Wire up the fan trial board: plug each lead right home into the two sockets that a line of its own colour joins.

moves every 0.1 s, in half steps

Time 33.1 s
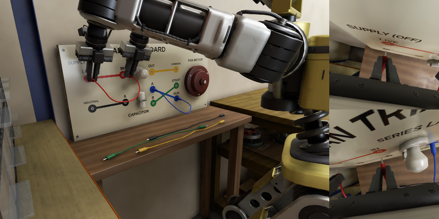C516 R461523456463590524580517558010e546475476 L432523436468590529580509559011e474477352

R488500515 L490500515502500501500
R490498515 L488500515
R487500516 L487500516
R486500518 L487500521
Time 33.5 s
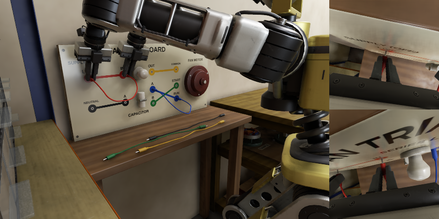C516 R459523460463590524580517558010e545476476 L430523440468590530580509559011e474478356

R486500518 L486500518
R490500515 L487502516
hold
hold
hold
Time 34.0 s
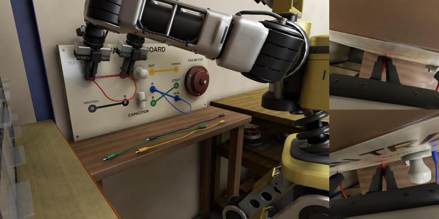C516 R458523461463590524580517558010e545477475 L429523441469590529580509559011e474479359

R490502515 L490502513
R483502521 L485502518
R478504528503502503500 L485502518
R474504533506502507500
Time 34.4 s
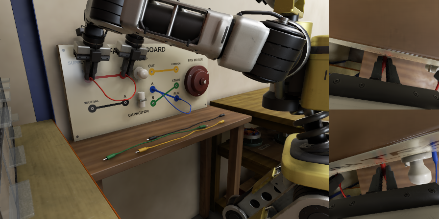C516 R458523461464590524580516558010e544478474 L429523441469591528580509559011e474479361

R473504535510502508500 L485502518507500505500
R474504533509502510500 L484504519
R478502530502500505500 L486502518503500503500
R478500530496500500500 L488502515500500500500
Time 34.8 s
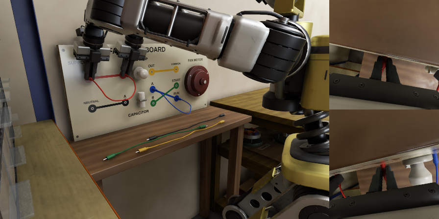C516 R457523462465591523580516558010e544478474 L428523442469591528580510559011e474479362

R478500530499500502500
R479502526507502509500
R488502515 L492502510505502504500
R496500505503502508500 L496502505
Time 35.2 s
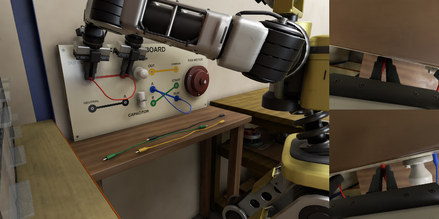C516 R457523462464590524580517558010e544478474 L428523442469590529581509558011e474479362

R499500502 L497502503
L496502505502500501500
R499500502502500501500 L496502505
hold
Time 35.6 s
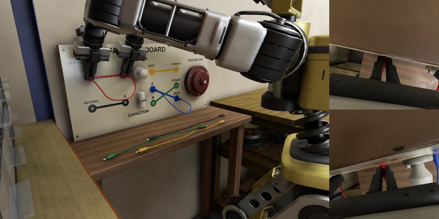C516 R457523462463590524580517558010e544478475 L428523442469590529581509558011e474479361

L496502505502500501510
R499500502 L496502505502500501509
L500504500
L510506487
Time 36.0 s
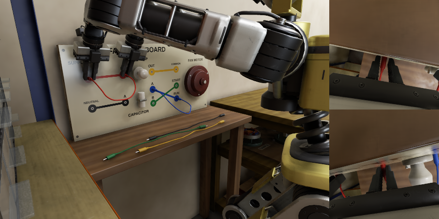C516 R457523462463590525580517558010e544478475 L428523442469590530581509558020e474479360

L520506471
L524504462
L525504465e499488452
L517502479
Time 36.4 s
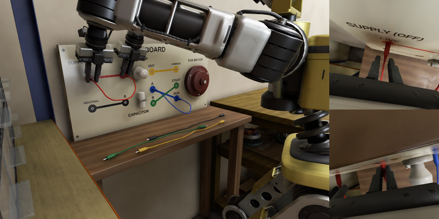C516 R457523462463590525580517558010e544477475 L433524435468590530581509559020e473478351

L507500492
hold
L500500500500500500489
hold
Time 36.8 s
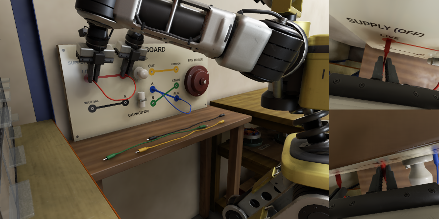C516 R457523462463590525580517558010e544477475 L433524434468590530581509558007e473477349

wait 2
L497500501
L493500508
L489502517
L486500520
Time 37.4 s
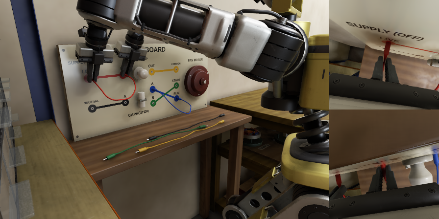C516 R457523462463590525580517558010e544477475 L432524436468590530581509558008e473477352

L486500520500500500492
L482500523
L476500529
L475500531
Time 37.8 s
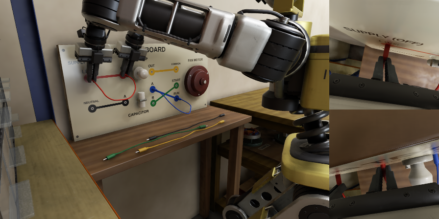C516 R457523462462589525580517558010e544478475 L432524437471592527581508558006e474478356

R500500500 L478500530
L486500518
L496500505
L499500504
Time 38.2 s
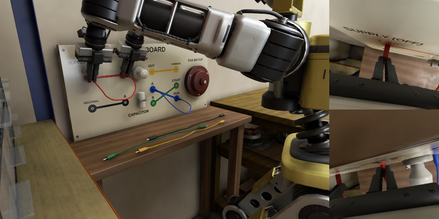C516 R457523462463589525580517558010e545477475 L432524437470591528581509558006e473478354

R499500502 L497500501
hold
hold
R499500504500500500516 L499500504501500503520
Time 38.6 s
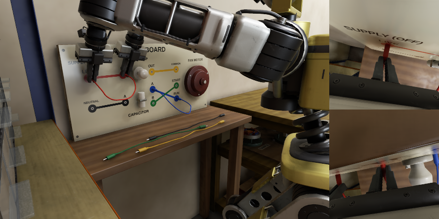C516 R457523462463590525580517558010e544477475 L432524437469590529581509558006e473478353

hold
L499500502
hold
R501500496 L501498498
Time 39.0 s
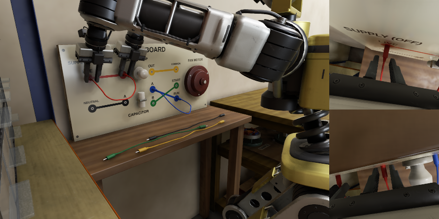C516 R457523463463589525580517558026e544477475 L432524437468590530581509558026e473478353

R508494490 L506492491
R516486481 L514486480
R527476470 L525476469
R534472464500502500500 L530472462
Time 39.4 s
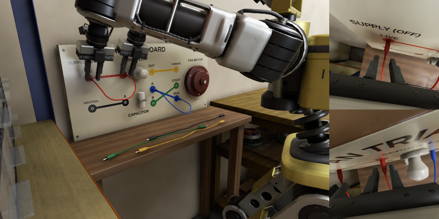C516 R460521459463589524579517558026e546475476 L434521433468590530581510558026e474476348

R528480472500504500500 L525478469500496500500
R522494483501508498500 L516488481503492499500
R530506490501518498500 L514496480503484499500
R542514491501526496500 L519500469504476501500
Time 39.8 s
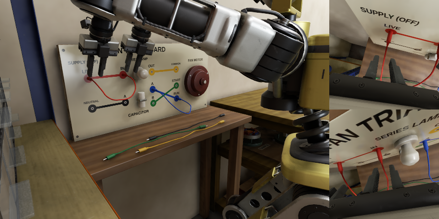C516 R466518454465590528584517552026e547472476 L439518427466589529577508564026e474474341

R554522493501532496500 L526508461505470504500
R560530496501536496500 L526518456507466505500e510492459
R563534499501538496500e509490504 L526528456507466505500e509494465
R562536501500538496500 L523534458507466505500
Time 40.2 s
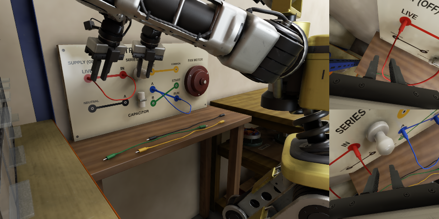C516 R478524453475590536594514530026e549470477 L444522419457587524559508580026e476473334

R559538502500540496500 L522538461505464504500
R559540502500540496500 L518542464505464504500
R559540502501538496500 L515546467504464506500
R561540504500538496500 L514548469506464507500
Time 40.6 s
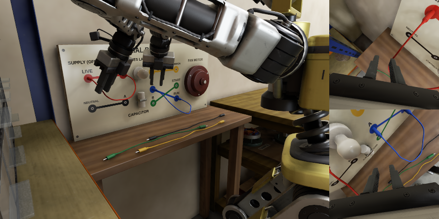C516 R491532453489590542599512502026e550470478 L448530411448584515536506593026e476474331

R559540504500538496500 L514548471506464507500
R559540504500538496500 L511550472504464506500
R558542506500538496500 L510552474502464507500
R558542506500540496500 L510554476502464507500
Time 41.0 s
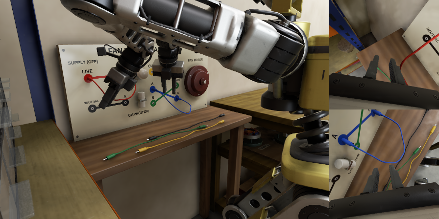C516 R504541454503590543596509474026e551473481 L450541404441581503510504599026e474477334

R556542505498540495500 L506554479503464508500
R556542505498538495500 L504554480502464507500e489516539
R555542507499538497500 L503554482502464507500
R557544507499538497500 L503556486501464509500
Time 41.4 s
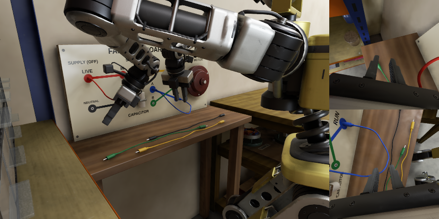C516 R516550455518591539585506448026e552477485 L451552400438578488484502599026e472481342

R555544507497538497500 L503558488499464508500
R555546507497538497500 L500556489499466508500
R554546506497538497500 L499552491499466508500
R552546505497538497500e516520524 L500544496500466506500
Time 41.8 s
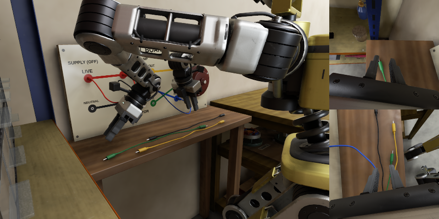C516 R528560457530591530567503426026e555482490 L452565398439573471459501591026e470489352

R545542505497538497500 L500532500500472504500
R537538504497536497500 L500518500500482504500
R525530503498530499500 L500508500499492502500
R512520503498520499500
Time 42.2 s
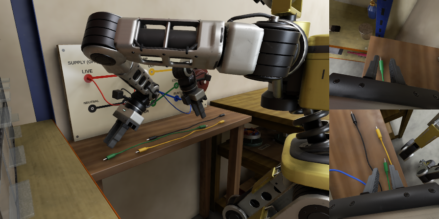C516 R536568457538591520546500411026e558486495 L452569398441572462446500584026e470494358

R504510501 L500500500500500500500
R500502500500502500500
R500500500
hold
R500502500
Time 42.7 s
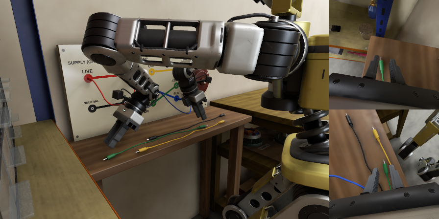C516 R536570458538591518542500409026e559487495 L452569398441572462446500584026e470494358

R499514502500502500500
R499528502
R497536501500502500500
R497534501500502500500 L498502499
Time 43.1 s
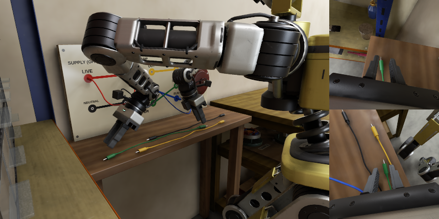C516 R536574458539591517541500409026e558490495 L452569398441572462446500584026e470494358

R499528502 L500516500500498500500
R499518502 L504532501
R499510504 L504542501500498500500
R497504507 L504542501501498498500
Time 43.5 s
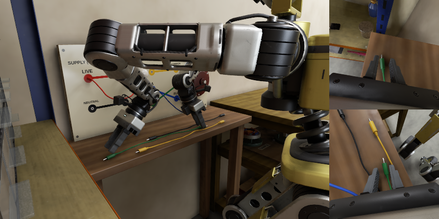C516 R536579458539591517540500408026e557493495 L452575398442572461445500583026e471497360

R497506507 L502532501501498498500
R499510504 L500520500
R500508500 L500512500
hold
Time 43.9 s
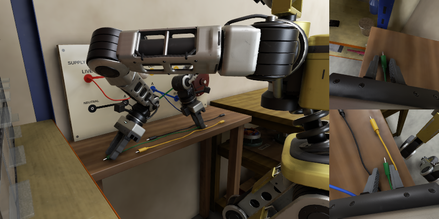C516 R536580459539591517540500408026e557494495 L452580398443572461444500583026e471500361

hold
R498502499500500500474 L502504501500500500474
hold
hold
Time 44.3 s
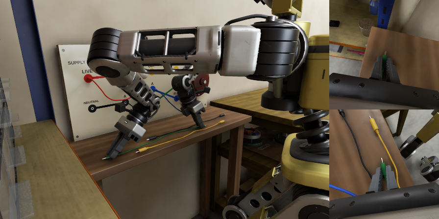C516 R535580459539591517540500408011e557494495 L452580398442571461444500583011e471500361

R500502500
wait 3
R500498500500496500500 L500496500501504498500
R499490502500492500500 L499484502501508498500
R499478504500482500500 L499462504500516500500
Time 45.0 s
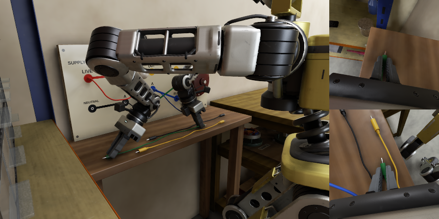C516 R535580459538591518543500410011e557493495 L452578398442572462446500584010e471499360

R499468504500474500500 L502444505500522500500
R498462506500468500500 L508430507500528500500
R498458510500464500500 L515422512500530500500
R497456514500462500500 L524422516500532500500
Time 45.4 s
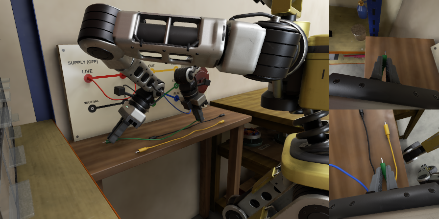C516 R535572461533591526562500422011e558488495 L454564400436572475464500593010e471489354

R496456516500462500500 L535430520499532502500
R497458518500462500500e516464502 L547442529499534502500e512456498
R498460521501462498500 L554454536500534500500
R497462525501462498500 L560470543500532500500
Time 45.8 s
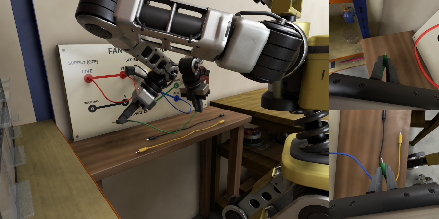C516 R534563464524591535582500442011e562481496 L463551406431572492488500599010e473480352

R496464526500462500500 L563484548500532500500
R495466528500462500500 L560494556500532500500
R495466530500462500500 L557500563500534500500
R494468532500462500500 L551508567500534500500
